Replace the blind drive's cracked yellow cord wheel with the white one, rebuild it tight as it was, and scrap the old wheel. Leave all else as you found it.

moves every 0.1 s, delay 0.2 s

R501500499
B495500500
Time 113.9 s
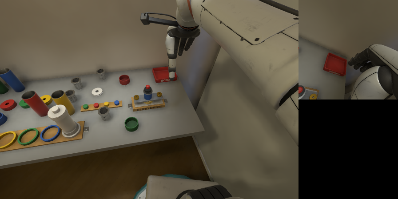C548 R521586376500600500510500599136t521485675i530648677m506649678r482650673l460647646e543534242

B482500500
B466500500
R500498497 B453500500
B448500500
B451500500
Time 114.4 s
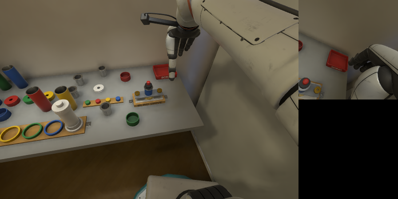C548 R521586376500600499510501599136t521485675i530649677m506649678r482650673l460647646e543534241

B461500500
R501500501 B476500500
hold
hold
hold
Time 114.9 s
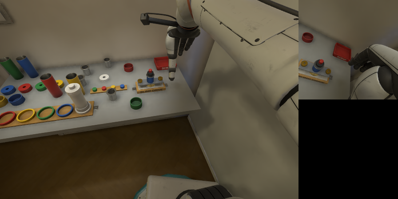C548 R522586377500600500510500599136t521484675i530649677m506649678r482650673l460647646e543534242

hold
hold
hold
hold
hold
hold
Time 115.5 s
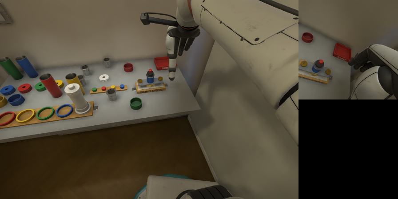C548 R522586376500600500510500599136t521484675i530649677m506649678r482650673l460647646e543534242

Ri501500500m501500500r500482502l500495503
Ri503500500m502500500r500445491l503462510
Ri503500500m503500500r502415454l509421491
Rr504431429l510417449
Rr502471439l505453434
Rr501495472l500491456
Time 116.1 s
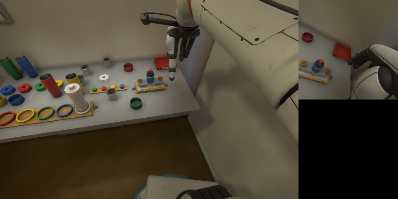C548 R522586376500600500510500599136t521484675i533648677m509649678r484561627l469565634e543534242

Ri501500500r501500494l499503483
Rt500501500i501497501m500499500r501500494l501501493
R496502504500498500500t500506501i500490501m500493500
R491505510500496500500t500511501i500486501m500488500r500500496l501500498
R485509517500493500500t500515501i500489500m500488500
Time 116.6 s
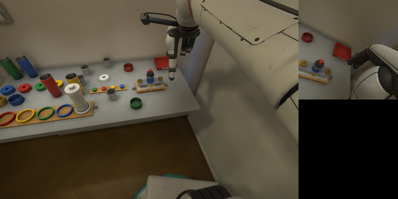C548 R521586377500600500509500600136t521487676i534644678m509647678r486557595l470555585e543534243

R480511522500489500500t500513500i500490499m500488500
R478512524501486500500t500512500i500489500m500488500
R478512523501485501500t500513500i500488500m500488500
R478512524501484501500t500513500i500487500m500488500
R477513525501485501500t500512500i500488500m500488500
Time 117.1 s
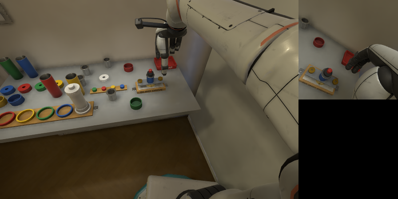C548 R509593390501600499485501599091t522510677i534621678m509624678r486557594l470555585e541533255

R480512522501488502500t500510500i500488500m500488500
R482510519501491502500t500510500i500488500m500488500
R489505512501495501500t500509500i500495500m500488500
Rt500509500i500495500m500495500
R500498499t500502500i500497500m500495500
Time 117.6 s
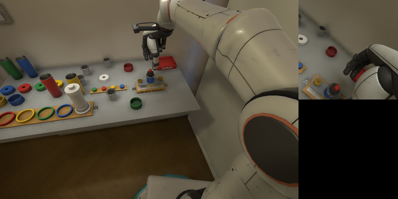C548 R500599399501600499468501595057t522527677i534605678m509605678r486557594l470555585e538533268

Rt500503500
Rt500504499i500497499m500496499r500500499l500500499
Rt500499500i500499500m500499500l501500500
Rt499500500i500501500m500501500
R502499499i500501500m500501500
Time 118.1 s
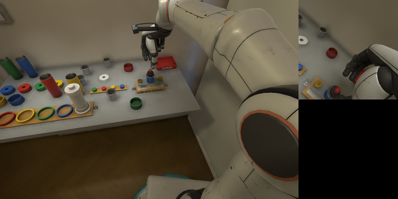C548 R500598399500600500469500595049t522530676i533601678m509601678r486557594l470555584e538533268

Rt500501500
R501498499
hold
hold
R500508498503500501500t500504500i500498500m500497500
R500516498505500502500t500505500i500496500m500496500
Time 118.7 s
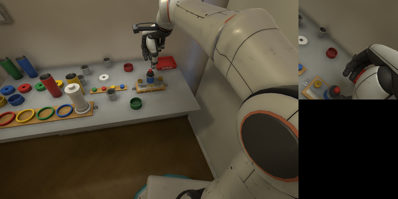C548 R500598399500600500469500595050t521531676i533602678m509602677r486557594l470555585e538533268

R500521498505500502500m500496500
R501522498504500501500t500504500i500496500m500496500
R501519498t500503500i500497500m500496500
R501513499t500503500i500497500m500496500
Rt500504500i500497500m500496500
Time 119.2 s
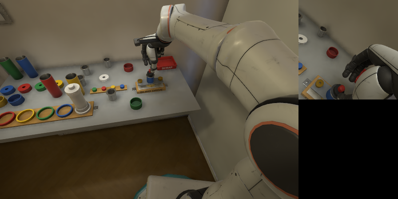C548 R500609399498600507469493595037t521537676i533596678m509596677r486557594l470555585e539533264

R501501499i500497500m500496500
R500499499t500504500i500497500m500496500
Rt500504500i500497500m500496500
Rt500504500i500497500m500496500
Rt500504500i500497500m500496500
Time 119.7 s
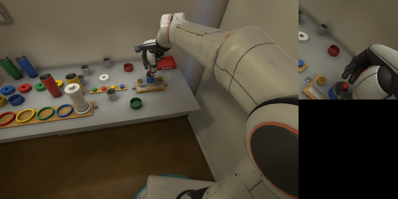C548 R500610399498600507469493595028t522542676i533592678m508590677r486557593l470555585e539533264

Rt500504500i500496500m500496500
Rt500504500m500496500
Rt500504500i500496500m500496500
Rt499504500i500496500m500496500
Rt499499500i500496500m500496500
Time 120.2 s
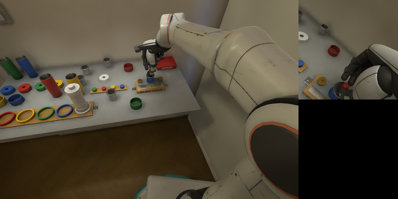C548 R500610399498600507469493595016t522548677i533587678m508583678r486557593l470555585e539533264

Ri500496500m500496500
Ri500496500m501500500
Ri500496500
Ri500496500m500501500
Ri500496500
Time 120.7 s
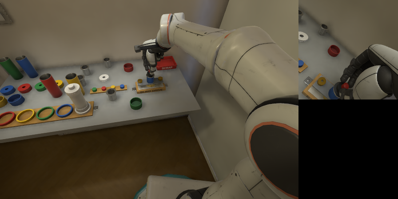C548 R500610399498600507469493595011t521547677i534580678m509580678r486557593l470555585e539533264

Rt501507498i499498499m500497499
Rt502517495i498494497m500492496r500501496l500501497
Rt502515496m500493497r500500496l501500496
Rt502516495i499493497m499492496r500500496l501501496
Rt502518494i498491497m499491496r500500496l501501496
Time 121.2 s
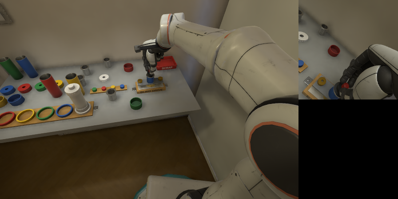C548 R500610399498600507469493595007t521551676i533578677m509579677r486557590l470556582e539533264

Rt502520494r500500496
Ri498490497m499490496r500501496l500500497
Rt502520493r499501496l500501497
R501497500t502523492i498489496m499489495r499501496l500501497
R501496500t502522492m500490495r499501496l500501497
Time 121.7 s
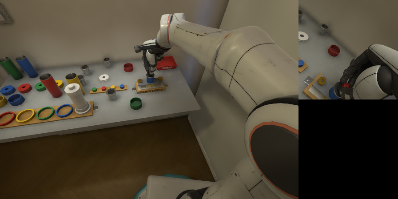C548 R500610399498600507469493595005t521551676i533577678m508578677r487558585l470557577e539533264

R501494500l500501497
R501492500t502525491i497489495m500489495r500502498
R501491499t502528489i497487494m499488494l500501499
R501492499t502529488m499487493r500502499l500501499
Rt502526490i497488495m499488494r499502499
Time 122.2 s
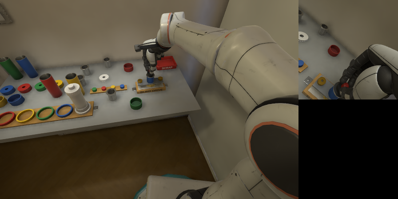C548 R500608399498600507469493595005t522551676i534577677m509578677r486559580l469559573e539533264

Rt501518494i497490497m499491496r499502499
Ri497490496
Ri497489496
R501498498t500516495i498491497m500493497
R502493497t500513496i499493498m500495498
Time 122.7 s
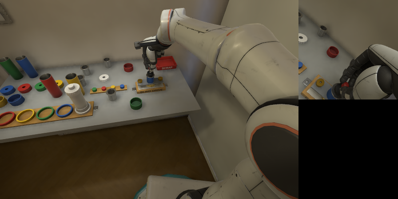C548 R500607399498600507469493595004t522552676i534578678m508577677r485561579l469560572e539533264

R506489495t500510497i499494498m500496498
R516493489t499508497m500497498
R525503482499500500500t499507498
R532514477498500500500t499506498i498495498m501497499
R535522476497500500500
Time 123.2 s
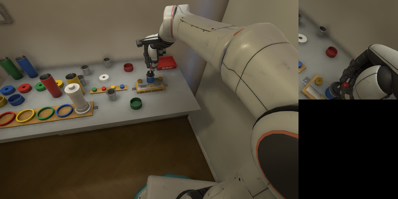C548 R505605396498600507469493595005t521551676i534578678m508578677r485561579l469560572e540532258

R536528475497500499500t500506498i499497498m500498499
R534529476497501499500t500507498i499496498
R533532476t500508498m500497498
R531533479498500498500t500506499i499496499m500497499
R525535483498500498500t500507498
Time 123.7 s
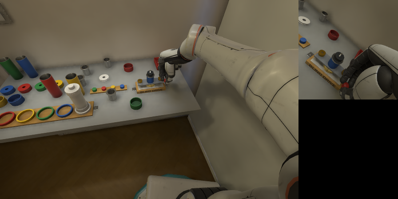C548 R523618383498600503469497595006t521551676i534578677m508579677r485561579l468560572e540533249

R518533488498500499500t500506498
R510526493t500504499i499497499m500498499
R504518497499500499500
R500509499t500505499i499496499m500497499
R500503500i499497499m500498499
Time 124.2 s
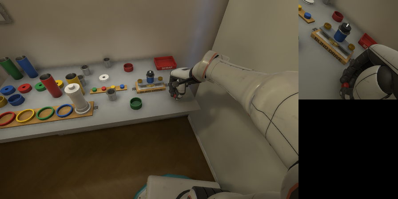C548 R533635375499600500469499595007t521550676i534578678m509579678r485561579l468560572e539533249

hold
hold
Rl501499501
hold
R500500500
hold
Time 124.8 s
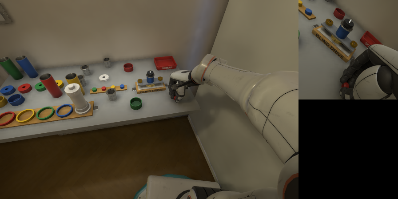C548 R533636376500600500469500595007t521550676i534578678m509579677r485562580l469559573e539533250

hold
Rt500497499i500502500m501502500r500499500
Rt500498499
R500500500t501498499i500502500m501502500
Rt500495500i500502500m501503500
Rt500492501m500503500
Rt499495501
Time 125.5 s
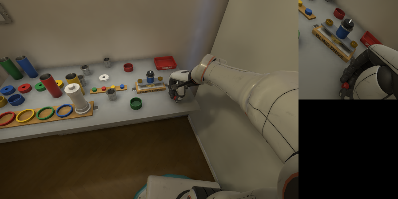C548 R533637376500600500469500595015t521546675i534581678m510583678r485560580l469559573e540533250

Rt499498501i501500501m500503500
Rt499501500i500499500
Rt500502500m500503500
Rt500503500i499498499m500503500
Rt500503500i500499500
Rm500503500
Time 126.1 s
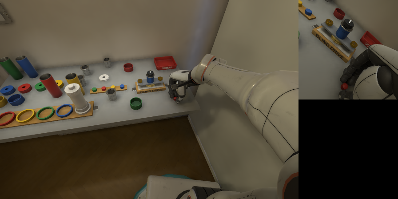C548 R533636376500600500469500595019t520543676i534581678m510587678r485560580l469559573e540533250

Rt500501500
Rt501499500i500509500m499500500r500497510l501497508
Rt501492500i500515500m499505500
R500498500t501485500i500519500m499511500
R499489500500501500500t501479500i500517500m500514500r500500503l501500502
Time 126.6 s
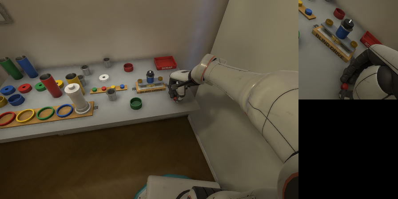C548 R533636376500600500469500595029t521541676i534591678m509592678r486557589l469556580e540533250

R497478502500502500500t500487500r500500503l501500502
R487469508500506500500t500497500r500500503l500500503
R477466515500510500500r500500503
R473466520500513500500t500503500l500500502
R472469521500514500500l501500501
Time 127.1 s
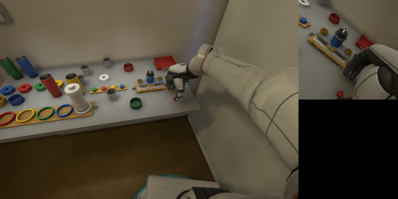C548 R527625379500600500478500598056t522527676i534605678m509604678r486557593l469556584e540533248

R469469522500516500500
R467468523501517500500
R465470525501516500500
R465474525501514501500
R472486520500511501500
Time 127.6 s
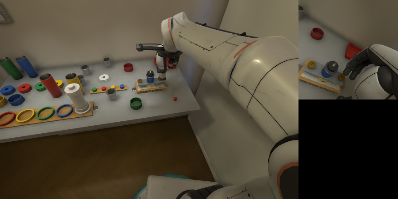C548 R510608392500600500507500600055t522528676i534605678m509604678r486558594l470556584e540533259

R480499515500507500500
R490505508
R497502502
R501499499501500501500
hold
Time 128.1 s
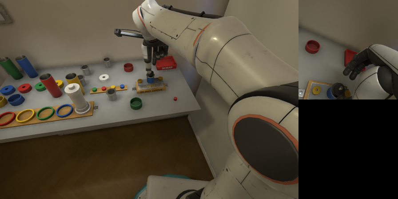C548 R500606399500600500518500598055t522528676i534605678m509605678r486558594l470556584e536533269

hold
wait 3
R501499498
hold
hold
hold
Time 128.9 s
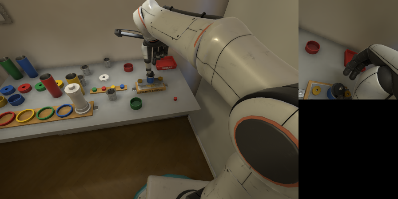C548 R500606399500600500519500598055t522528676i534605678m509605678r486558594l470556584e536533268

R501509500t500503500i500497500m500497500
R501518500t500509500i500491500m500491500
R500520500t500511500i500489500m500489500
R500515500t500511500i500489500m500489500
R501509499t500510500i500490500m500490500
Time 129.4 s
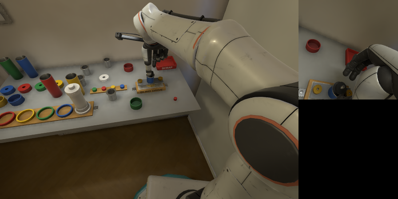C548 R500612399500600500519500598039t522536676i534597678m509596678r486558594l470556584e536533269

Rt500502500i500496500m500495500
Rt500499500m500501500
Rt500511497i499495499m500495498r500500498l500500499
Rt502524492i498489496m499489495r500500496l501500496
Rt502528490i498487495m499486494r500500496
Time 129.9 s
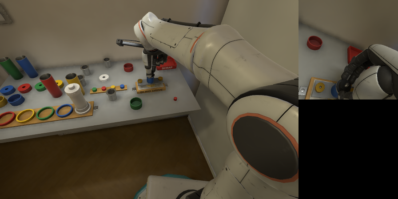C548 R500614399500600500519500598026t522542676i534589678m509590678r486558594l470556584e536533269

Rt502521493i498490496m500490496r500500496l501501496
Rt502523493i498488497m500489496r500500496l501501496
Rt502525493i498487497m500488496r500501496
Rt502525492r500501496l500501497
Rr500501496l500501497
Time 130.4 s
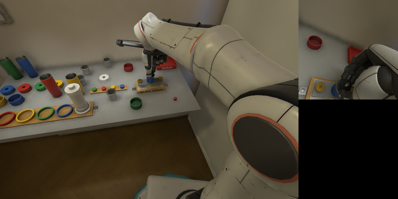C548 R500614399500600500519500598023t522544676i534588678m509588677r486558587l470557578e536533269

hold
R500499500500494500500t502523493i497489496m500490496r500501496l500501497
R500499499500482500500
R501499499500475500500t502524492i498488496r499501497l500501498
R501499499500473500500t502527491i498486496m499488495r499502498l500501499
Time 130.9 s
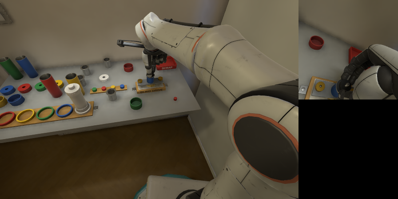C548 R500614399500600500507500600023t522544676i533588678m509587677r486559581l469558573e536533268

R501499499500475501500t502529490i498485495m499487494
R501499499500475501500r500502499
R501499499500475501500
R501498499500475501500
R501498499500474501500
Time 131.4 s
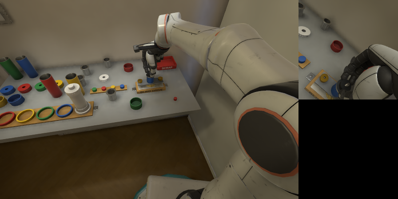C548 R500614399501600500455500589022t522544676i534587678m508587677r486561579l469559572e538533270

R500498499500472500500
R500498499500476501500
R500498499500488501500
Rt502528491i497487496m500488495
R500498499
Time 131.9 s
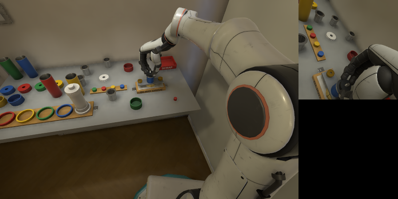C548 R500614399500600500427500568022t522544676i534587678m508587677r486561579l469559572e538535277

hold
Rt501515496i499493498m500493498
Rt500501500i500499500m500499500
Rt500499500i500501500m500501500
Rt500499500i500502500m500502500
Rt500499499i500502499m500502499
Rt500499499i500503499m500502499
Rt500493500i500508500m500509500r500499502l500499502
Rt500487500i500513500m501514500r500497509l501497507
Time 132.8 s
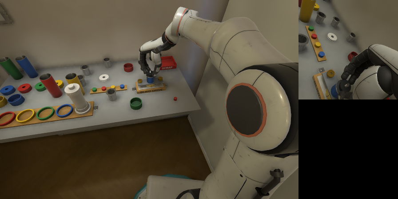C548 R500614399500600500427500568029t521540676i534590677m508590677r486561579l469559572e538535278

Rt500486501i499514501m501515501r500499507l501498505
Rt500491500r500499504l502497505
Rt500497500r500497505l501498504
Rr500497505l501498504
hold
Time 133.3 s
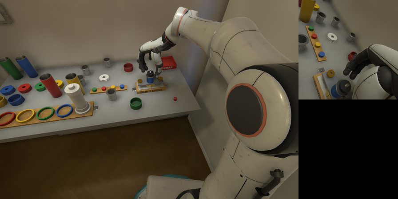C548 R500614399500600500427500568060t521526676i533607678m509607678r486557589l470555581e538535278

Rr500500502l500500502
R498498503500503500500r500501502l500501502
R492497510500511500500
R493496517500517500500
R502497523500519500500r500500501
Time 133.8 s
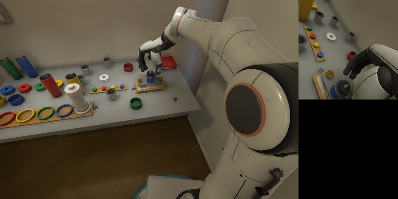C548 R499614401500600500432500573060t521526676i533607678m509607678r486557593l470555584e538535278

R506498526501519500500
R500499528501520500500t499507500
R487499521501518500500t501509500
R476500507501514500500t504509500
R475500489502509500500t506505500
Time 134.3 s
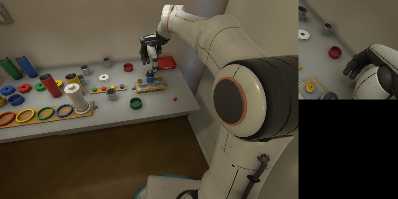C548 R498613414500600499461501592061t516524677i533607678m509607678r486557594l470555584e535537284

R486500471t508500501
R505498469t502497500
R522499479500500500500t500494500
R529500495t496493500
R527500511t493494500
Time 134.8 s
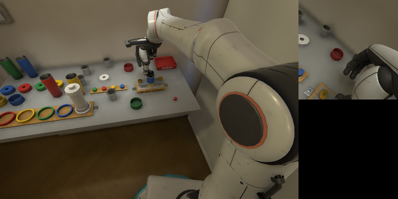C548 R495613404500600501469499595056t528530676i533607678m509607678r486557594l470555584e536534274

R515500523t491500500
R500500529t492507500
R485500523t497511500
R471500507t502512500
R471500489t506509500
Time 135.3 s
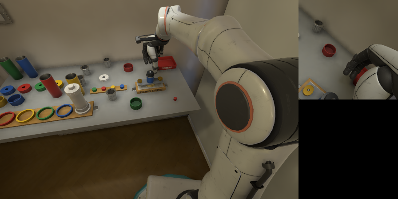C548 R497613414500600499468501595062t513524676i533607678m509607678r486557594l470555584e535537283

R483500472t510502500
R504499468t508497500
R522500478t504490501
R529500495t499489501
R527500512t494490501
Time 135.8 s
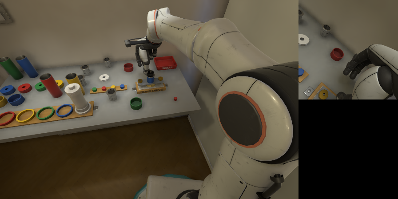C548 R495613404500600501469499595052t529534676i533607678m509607678r486557594l470555584e536534274

R516501523t489496500
R501501529t489506500
R485500523t494512500
R471499508t501514500
R471499489t506511500
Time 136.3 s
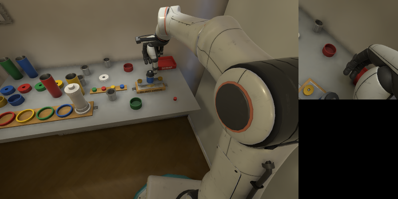C548 R499613414500600499468501595067t513519676i533607678m509607678r486557594l470555584e535537283

R484500471t510504500
R504499468t509497501
R522500478t505491501
R529500495t499489501
R527501511t494489501
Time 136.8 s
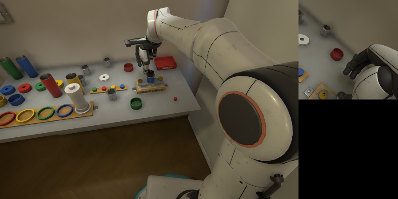C548 R496613404499600500469499595054t531532676i533607678m509607678r486557594l470555584e536534274

R518501523t488495500
R503500529t488505500
R488499525t493512500
R476499512t500512500
R473499497t503507500
